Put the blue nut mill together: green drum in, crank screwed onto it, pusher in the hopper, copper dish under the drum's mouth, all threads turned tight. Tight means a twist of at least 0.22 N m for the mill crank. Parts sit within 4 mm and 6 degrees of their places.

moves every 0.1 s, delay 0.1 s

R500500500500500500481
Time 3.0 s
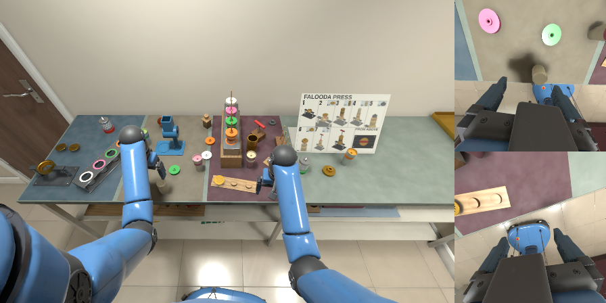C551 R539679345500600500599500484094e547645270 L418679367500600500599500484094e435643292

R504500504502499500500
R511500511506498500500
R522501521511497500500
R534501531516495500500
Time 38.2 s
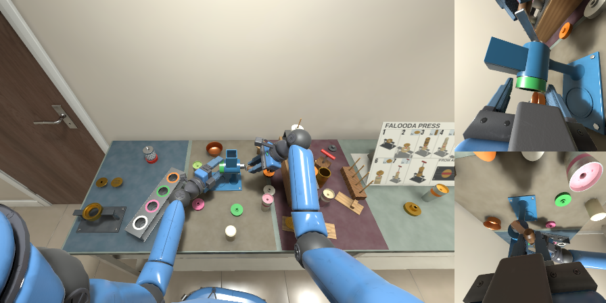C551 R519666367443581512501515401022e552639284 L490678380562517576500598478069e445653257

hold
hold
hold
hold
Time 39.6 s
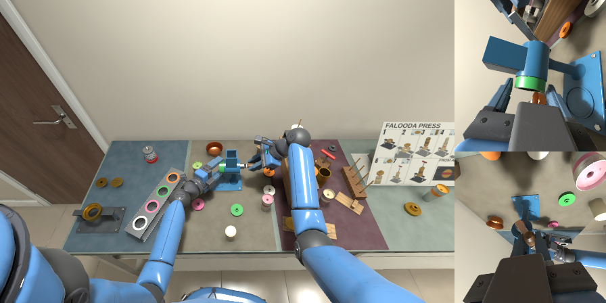C551 R519665370443581513500516401022e552637286 L490678379562517577500598479069e445653257

R499506542
R500516536
R500524530501501500500
R500531521
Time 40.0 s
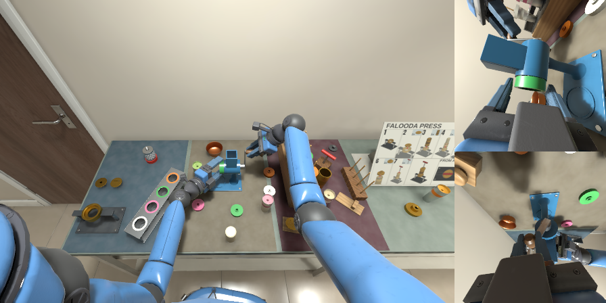C551 R519667386443581513500516401022e552625299 L490678379562517577500598479069e445653256

R501536513
R501539503
R500539493
R500536483
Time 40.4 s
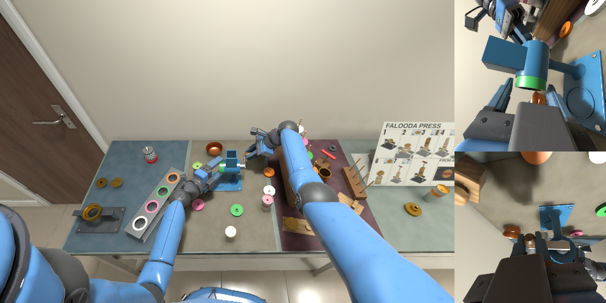C551 R519682393443581514500516401022e552616307 L490678379562517577500598479069e445653256

R500530475
R500520467
R499510465
R499504477
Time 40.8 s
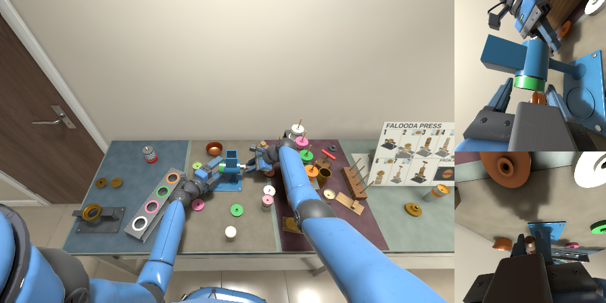C551 R519695383443581514499517401022e551628297 L490678379562517576500598479069e445653256

R499500492
R500500499
hold
hold
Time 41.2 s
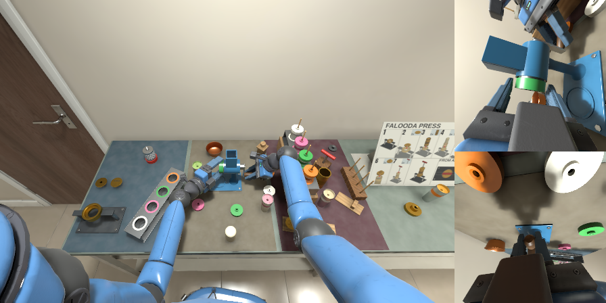C551 R519696377443581514499517401022e551634290 L490678379562517577500598479069e445653256

hold
hold
hold
hold
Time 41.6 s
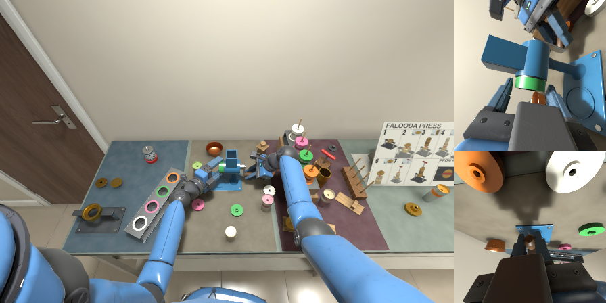C551 R519696377443581514499517401022e551634290 L490678379562517577500598479069e445653256

R500500500500500500521
hold
hold
hold
hold
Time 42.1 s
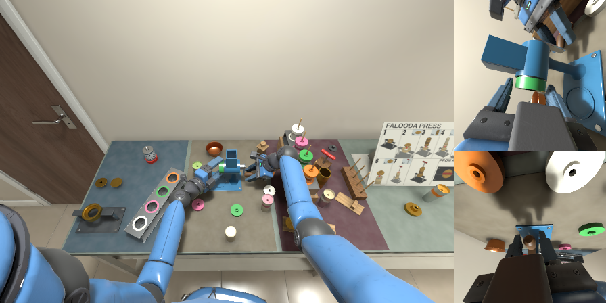C551 R519696377443581514499517401037e551634290 L490678379562517577500598479069e445653256

hold
R501499499 L498500499
R503496499 L490498496
R505492499 L482496493500500500497
R508487498 L479496493497498497500
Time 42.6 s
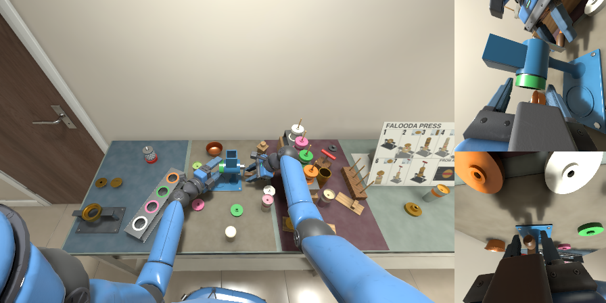C551 R519696377443581514499517401043e552634290 L488678378562517577500598479069e445653255

R511485497500500500509 L479495496494496493500
R512485498501498498500 L485496502489493488497
R511486499503496497500 L490495509485490484497
R509490501505495495500 L493495512483489482497
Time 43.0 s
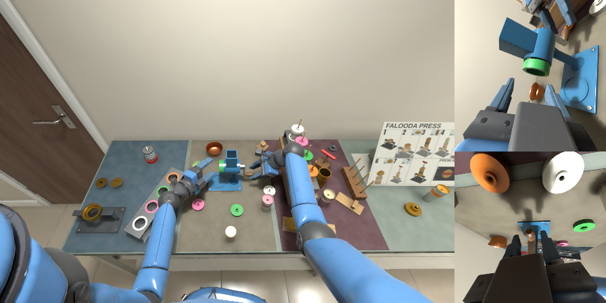C551 R524690376444582514501517402043e553635288 L479676377559518579511595470065e444653252

R508494502506493493500 L493496513483489481497
R507495503507492492500 L493496513483489481497
R507494504508491491500 L493496513483488481497
R507495505509490491500 L493497513483488480497
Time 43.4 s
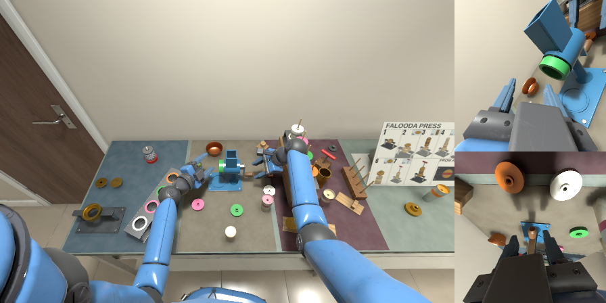C551 R528686377450585516512526404052e553636287 L476674383552524582542576451059e444653255

R507495507509490491500 L494498513483488480497
R507496508509491490500 L494499513483488480497
R507497509509491490500 L494499514483487480497
R507497510510491491500 L494501514483487480497
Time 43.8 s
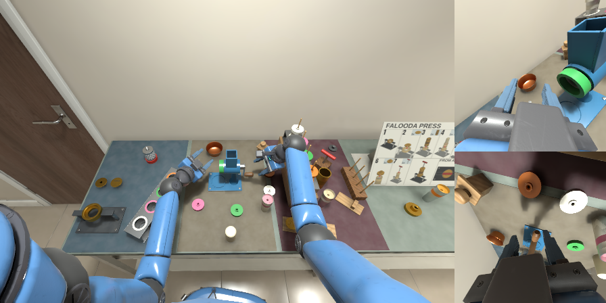C551 R531684380460589522531535412052e552636287 L473673389544531584571546446053e445652259

R506497511510491491500 L494501514484486481497
R505498510510491490500 L494502514484486481497
R505497511510491490500 L494502514484486481497
R505498512510491491500 L493504513484485481497
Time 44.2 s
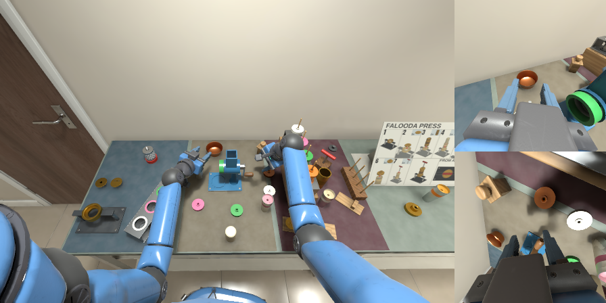C551 R534683384470590530549542423052e551636287 L471674395537540584589509456047e445652266

R505498512510491491500 L494504513484484481497
R505499512510492490500 L495504513484484482497
R505498512510492490500 L496504512485484482497
R504498512510491491500 L497506510485484482497
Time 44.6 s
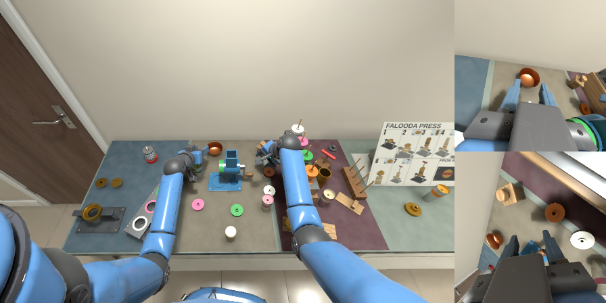C551 R536682390479589541565544438052e550637286 L468676401531551580595474480041e446650274

R504498513510491491500 L498506509485484483497
R504499513510491490500 L499506509484484483497
R504498512510492490500 L499506509484483483497
R504498512510492491500 L500506508485483483497
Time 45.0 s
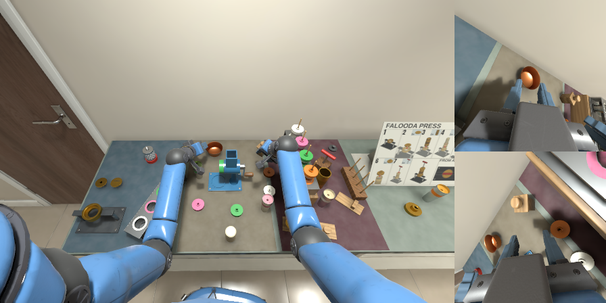C551 R538682395484585550577542452052e549637286 L467678405527560575587452508035e446647283

R503498513510491491500 L502506506485483484497
R503498513510491490500 L504506505484482484496
R503497512510492490500 L505506505484482484500
R503497512510492490500 L506507505485482485500
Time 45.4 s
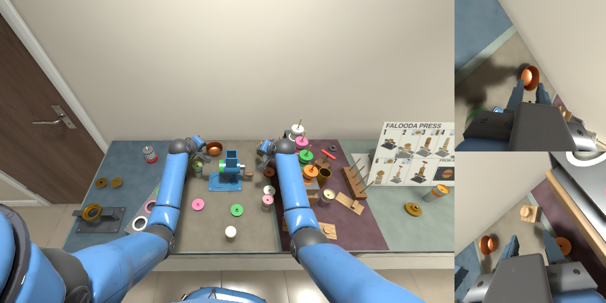C551 R539681400489579561588536470052e549637285 L468681409525571566566438542028e447644291

R502498512510492490500 L507507504485481485500
R502498512509492490500 L509507503484481486500
R501498512509492490500 L510507502484481486500
R501498512510492490500 L511507502485481487500
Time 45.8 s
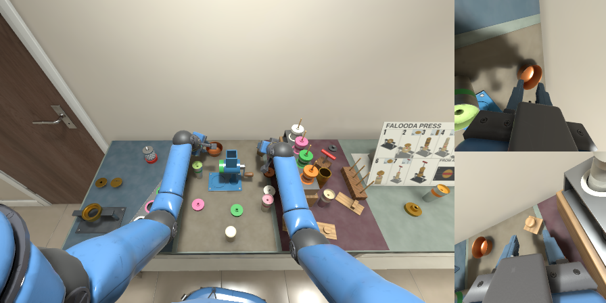C551 R540680406492570571596525486052e548637285 L470685411525580555535440572028e449639300

R501497512510492491500 L513508501485480487500
R501498510508493491500 L514508500485479488500
R501498508507494492500 L514508500486479489500
R500499506506496494500 L514508500488481490500
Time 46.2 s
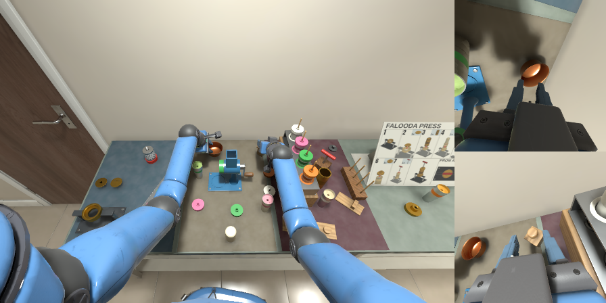C551 R541679412493560580600509502052e548637286 L477689411527587541494459591028e451633308

R501499505504497496500 L512507500489484492500
R500499504503497497500 L508504500492488494500
R500499502502498498500 L505502500496493496500
L503501499498497498500
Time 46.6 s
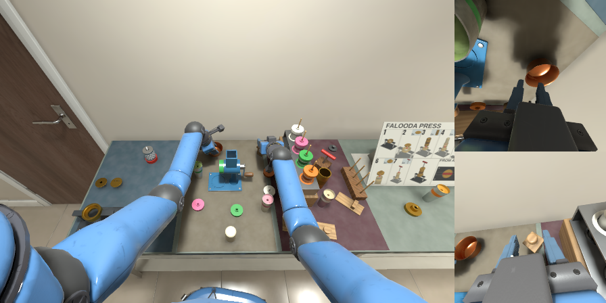C551 R541679415492555583600501508052e549636286 L482692411528590534467476591028e453628313

R500499500
hold
hold
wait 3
L500499499
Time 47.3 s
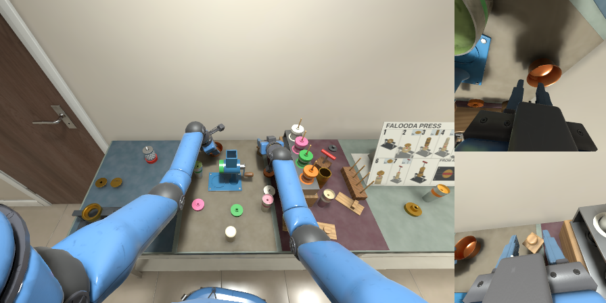C551 R541679415492554584600501509052e549636286 L483692411529590533465478591028e454628314

hold
hold
hold
R500506503501501499500
R500513507501502499500
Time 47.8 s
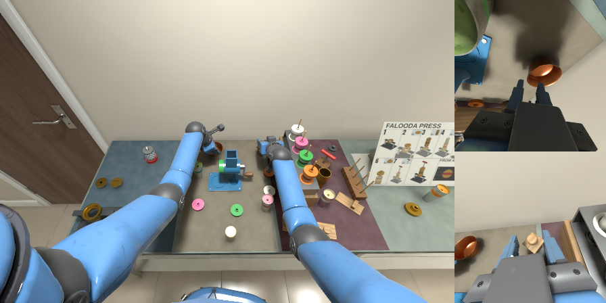C551 R541679415492554584600501509052e549636287 L483692411529590533465478591028e454628314

R499518509
R499519509500501500500
R499516508
R500510505500500500460
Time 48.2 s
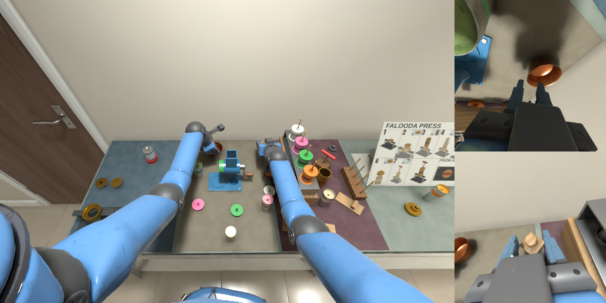C551 R541685418495554584600500507052e548632293 L483692411529590533465478591028e454628314

R500505502500500500460
R500502500500500500460
hold
R500500500500500500460
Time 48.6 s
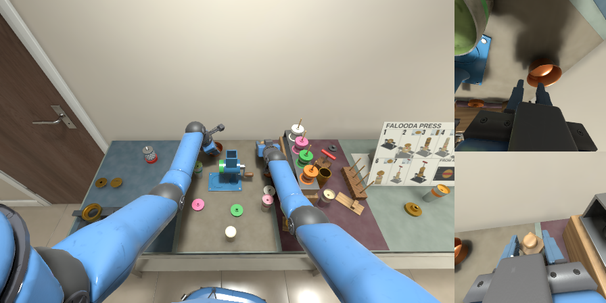C551 R541690420495554584600500506050e548628296 L483692411529590533465478591028e454628313

R500500500500500500472
hold
hold
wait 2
R500492500 L501506501
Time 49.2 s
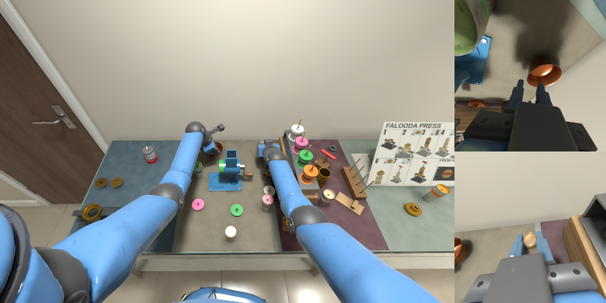C551 R541690420495553584600499506027e548628297 L483692411529590533465478591028e454628314

R500483498 L503513503500499500500
R500475492 L504517504
R501473484 L503518503
R501476484 L502514502
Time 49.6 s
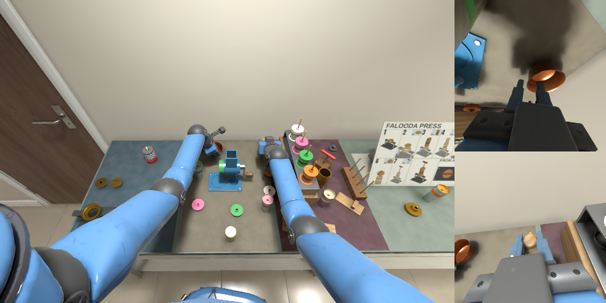C551 R541682417495554584600500506027e548633291 L484698412529590533464479591028e455626316

R501483488 L502510502501500500472
R501492494 L501506501
R500498498 L500502501500500500500
L500501500
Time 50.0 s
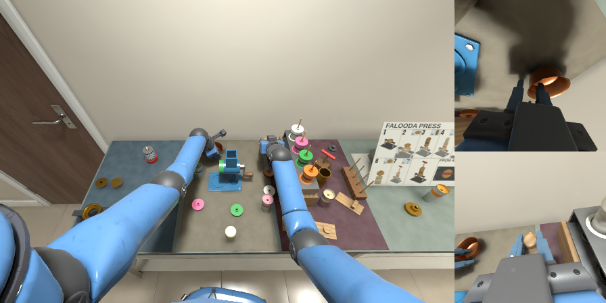C551 R541676413495554584600500506027e548638284 L484702413529590533464478591028e455622320

hold
hold
hold
hold
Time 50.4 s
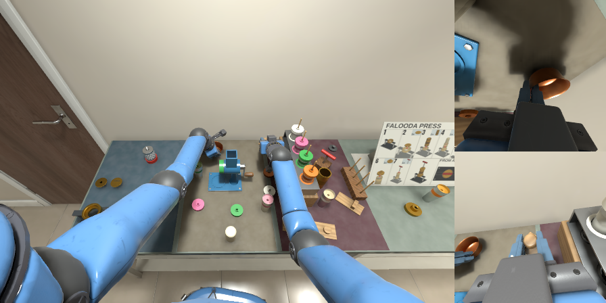C551 R541676413495554584600500506027e548638284 L484702414529590534464478591007e455622320

hold
hold
hold
R497495499500499500500 L500491500
R493489497500497500500 L499480498
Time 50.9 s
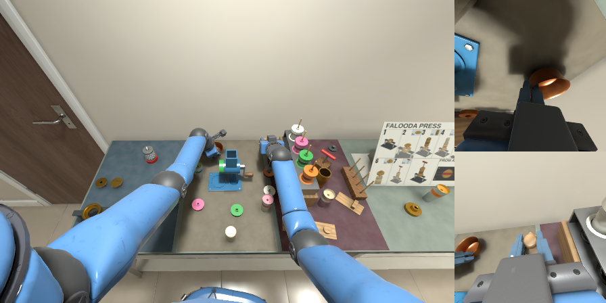C551 R541676413495554584600499507027e548638284 L484702413529590534464478591006e455622320

R489483495500496500500 L496469494
R485478493501494500500 L492464487500501500500
R482473491501493500500 L490463479501503500500
R481471491501492500500 L489466471501505500500
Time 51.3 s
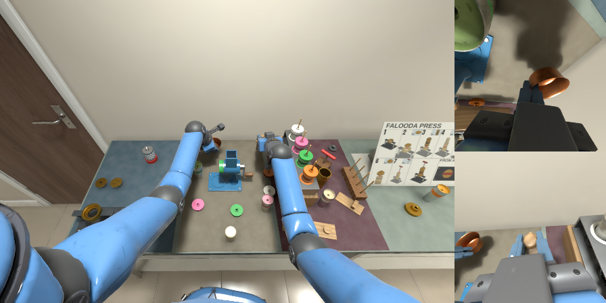C551 R536669411489553584599499513027e548639282 L482690410529590533464478591006e453629312

R481471492501492500500 L489469466501506500500
R481471491501491500500 L489472464501507500500
R480471490501491501500 L489476461501507500500
R480472490501491501500 L490480459501507500500
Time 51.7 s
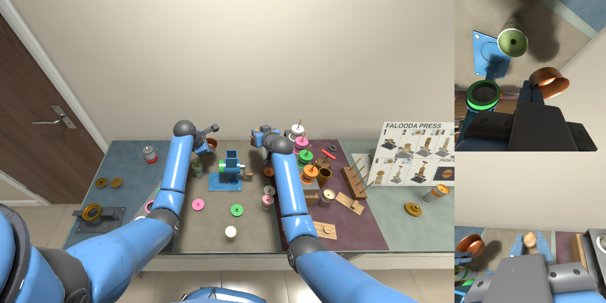C551 R527655407478552582596499527027e547640281 L477675394532589532473476593006e450639299

R480472489502491500500 L490484457501507500500
R479472488502490500500 L490488455501507500500
R479474485501490501500 L492494453500507500500
R479474484501490501500 L493502453498508501500
